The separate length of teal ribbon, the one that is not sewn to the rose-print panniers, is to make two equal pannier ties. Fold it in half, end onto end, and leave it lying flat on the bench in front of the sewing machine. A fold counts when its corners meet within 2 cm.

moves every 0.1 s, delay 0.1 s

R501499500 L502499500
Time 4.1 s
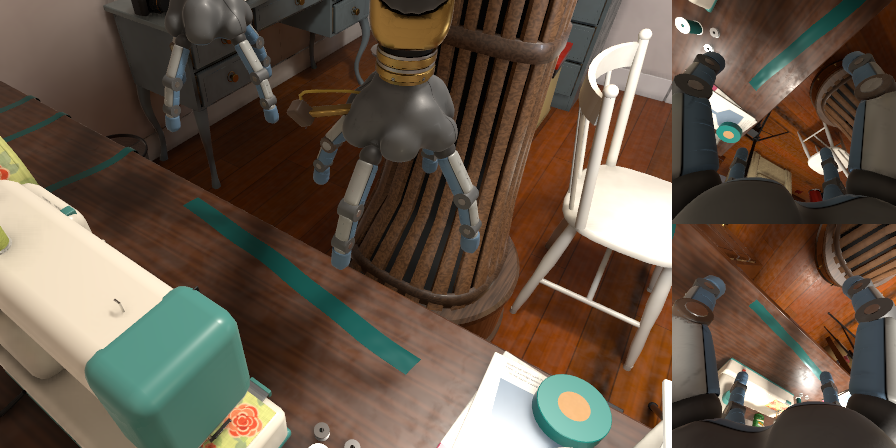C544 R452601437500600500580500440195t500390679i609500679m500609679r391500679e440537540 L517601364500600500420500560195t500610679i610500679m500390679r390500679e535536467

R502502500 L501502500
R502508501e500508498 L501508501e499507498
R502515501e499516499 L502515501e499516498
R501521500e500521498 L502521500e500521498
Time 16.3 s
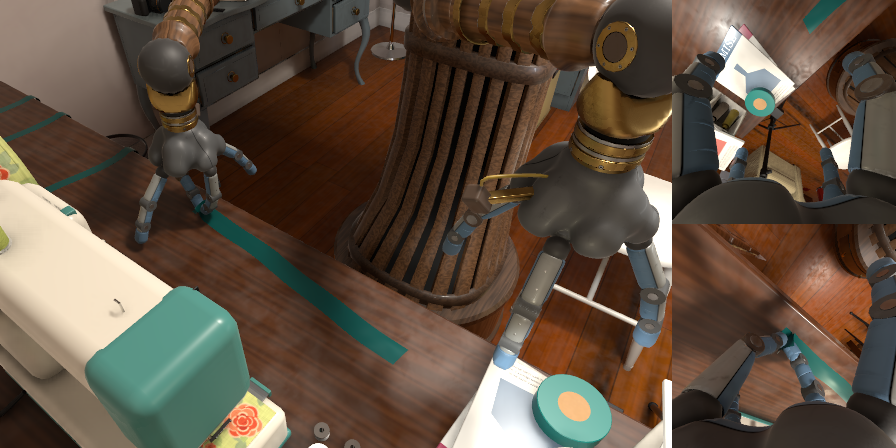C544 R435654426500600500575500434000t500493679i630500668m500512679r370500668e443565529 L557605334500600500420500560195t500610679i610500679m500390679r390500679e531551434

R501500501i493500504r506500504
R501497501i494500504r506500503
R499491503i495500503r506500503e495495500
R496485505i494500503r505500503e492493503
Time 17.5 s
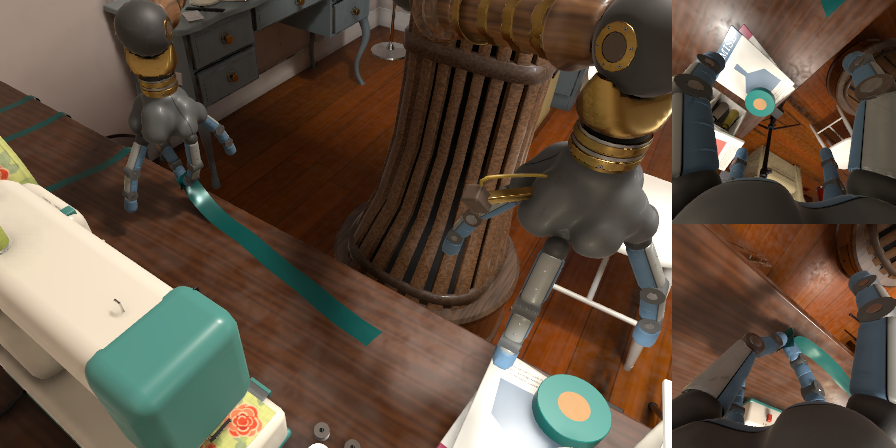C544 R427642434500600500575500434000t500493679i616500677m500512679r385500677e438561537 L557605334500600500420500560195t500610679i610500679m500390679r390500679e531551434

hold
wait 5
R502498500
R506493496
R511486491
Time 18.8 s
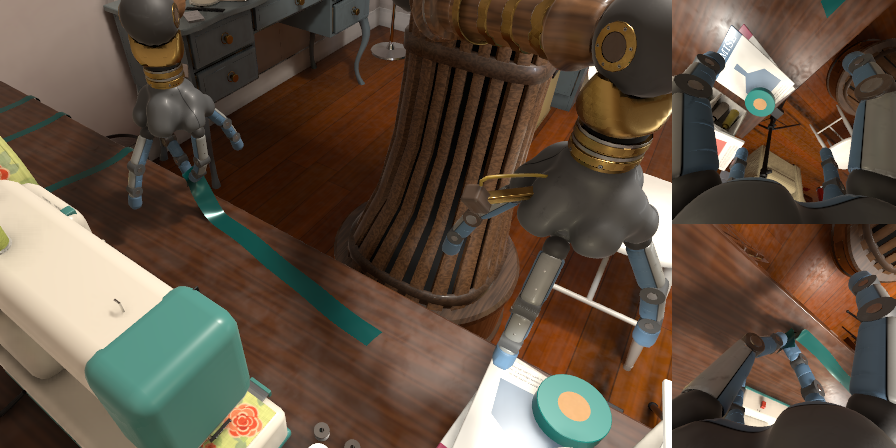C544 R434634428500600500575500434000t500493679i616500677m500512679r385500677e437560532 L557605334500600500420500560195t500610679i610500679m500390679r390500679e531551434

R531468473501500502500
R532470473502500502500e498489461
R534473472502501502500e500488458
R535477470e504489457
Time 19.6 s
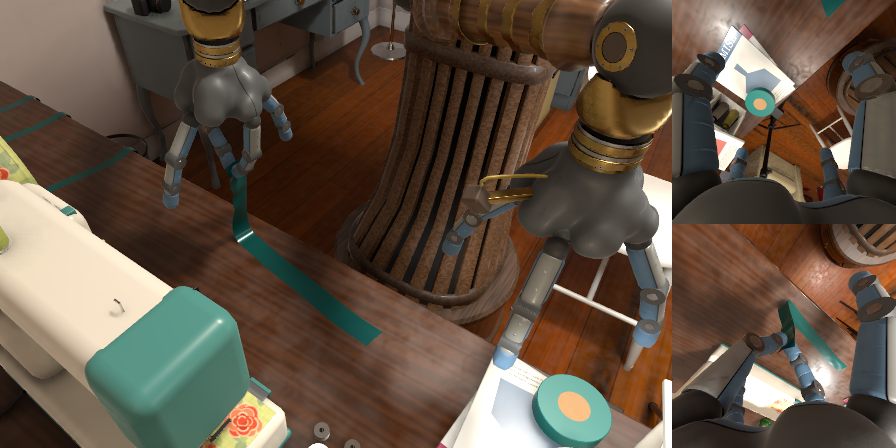C544 R461613401495600505573507432000t500493679i616500677m500512679r385500677e439552498 L557605334500600500420500560195t500610679i610500679m500390679r390500679e531551434

R537511469
R536518470500500501500e524494462
R533523471501501502500
R531527472
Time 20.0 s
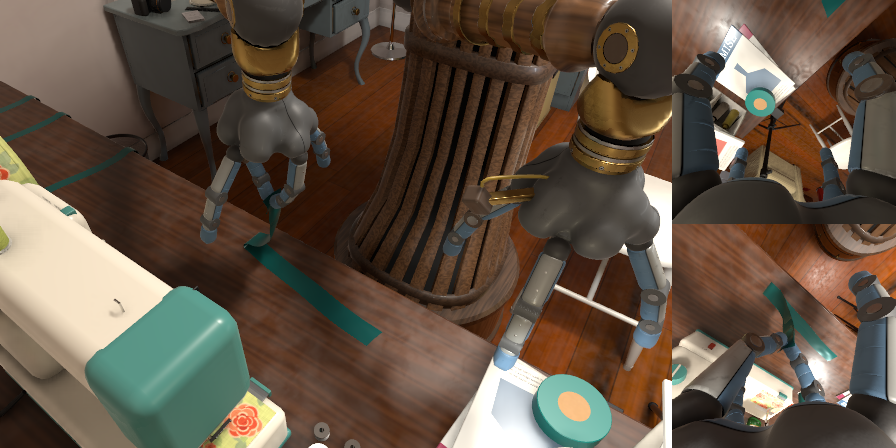C544 R477617386493599508572511432000t500493679i616500677m500512679r385500677e449550480 L557606334500600500420500560195t500610679i610500679m500390679r390500679e531551434

R530530474500500502500
R528531476
R524529479499500501500
R520525483
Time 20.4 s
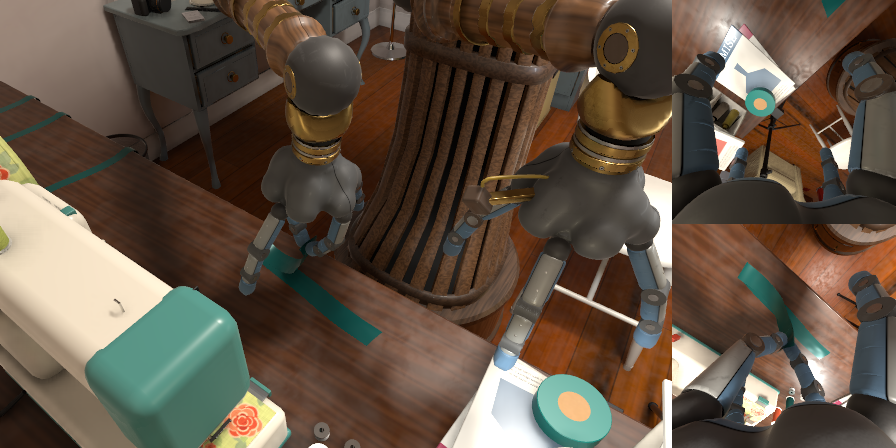C544 R490630374490599511571515432000t500493679i616500677m500512679r385500677e463548465 L557606334500600500420500560195t500610679i610500679m500390679r390500679e531551434

R514520487
R509514491
R504507496
hold
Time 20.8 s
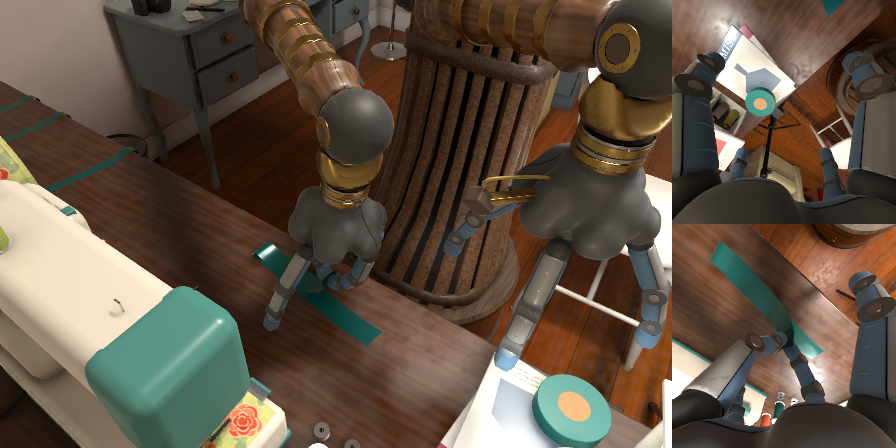C544 R497640367489599511571515431000t500493679i616500677m500512679r385500677e473547457 L558606334500600500420500560195t500610679i610500679m500390679r390500679e531551434

hold
hold
hold
hold
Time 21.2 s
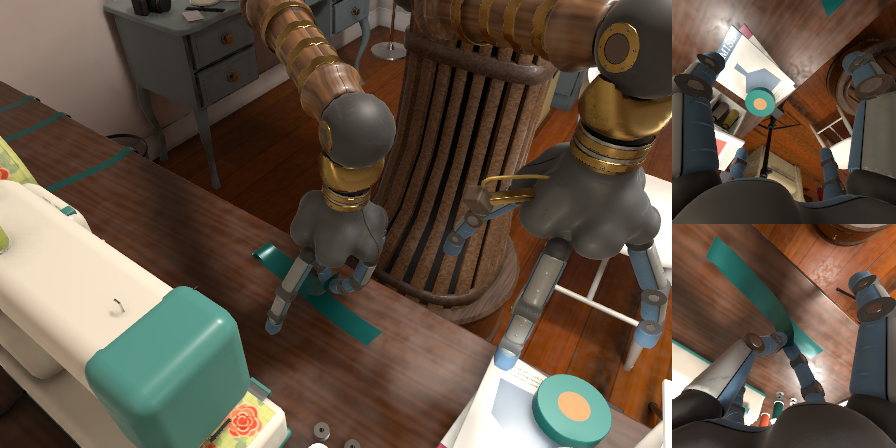C544 R497640367489599510571514431000t500493679i616500677m500512679r385500677e474547457 L557606334500600500420500560195t500610679i610500679m500390679r390500679e531551434

R499499502
hold
hold
hold
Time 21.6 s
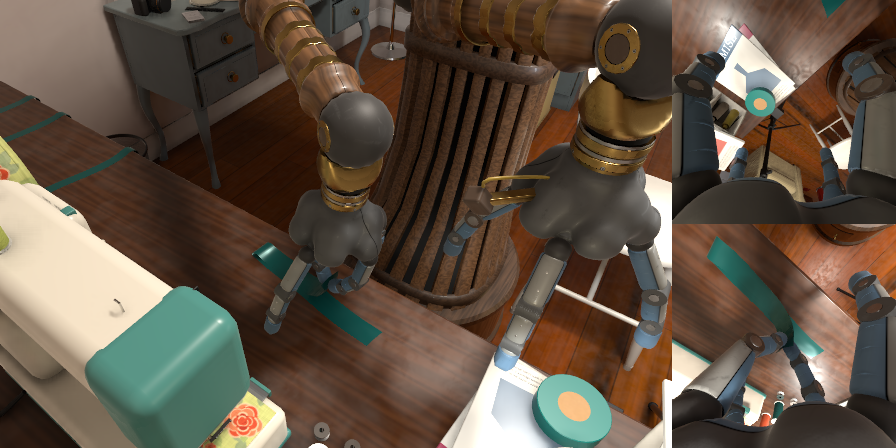C544 R497640367489599510571514431000t500493679i616500677m500512679r385500677e473548458 L558606334500600500420500560195t500610679i610500679m500390679r390500679e531551434

R504502499
R508506495
R509509493
R509511493
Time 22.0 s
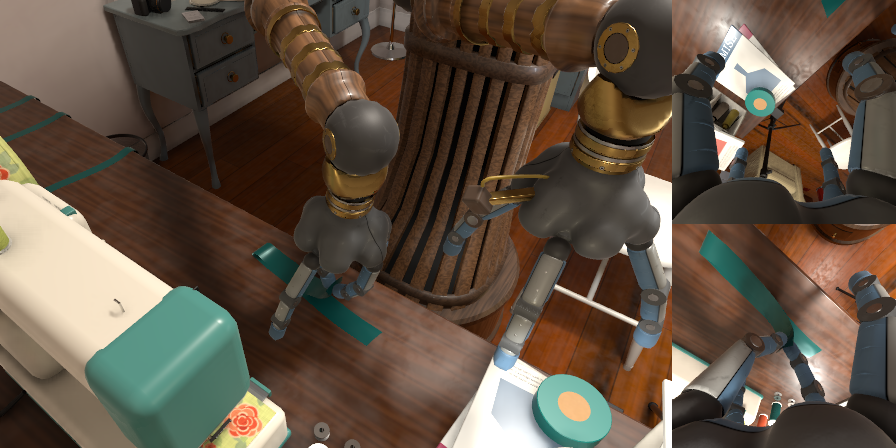C544 R499642365490599510571514431000t500493679i616500677m500512679r385500677e476547456 L557606334500600500420500560195t500610679i610500679m500390679r390500679e531551434

R508512494
R507513496
R506511497
R504509498
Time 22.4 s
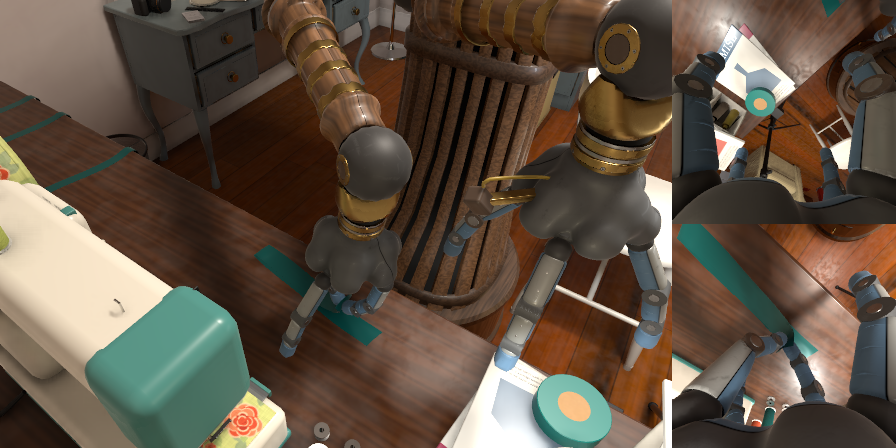C544 R502649362490599510571515431000t500493679i616500677m500512679r385500677e483546452 L558606334500600500420500560195t500610679i610500679m500390679r390500679e531551434

R503506499
R502504500
R501502501
hold
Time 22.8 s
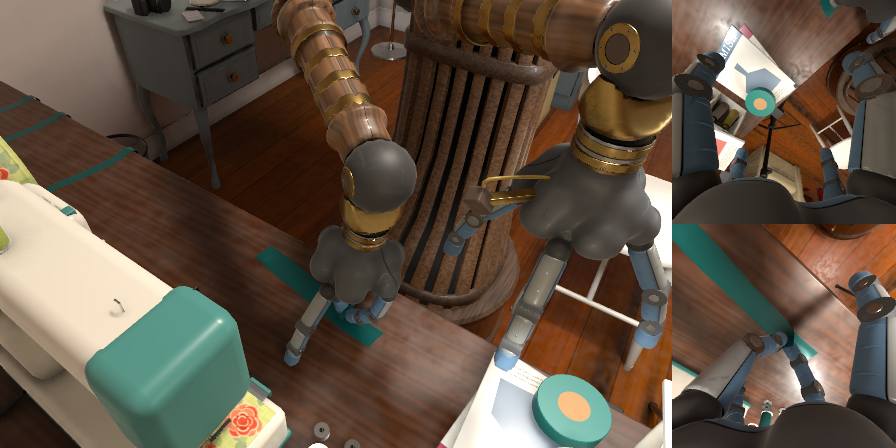C544 R504651361489599510571514431000t500493679i616500677m500512679r385500677e488545450 L558606334500600500420500560195t500610679i610500679m500390679r390500679e531551434

hold
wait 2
Rt500528480m500460469
R500497502t500516487i508500496m500473480r492500496
R499495502t500491498i517500491m500501494r479500489
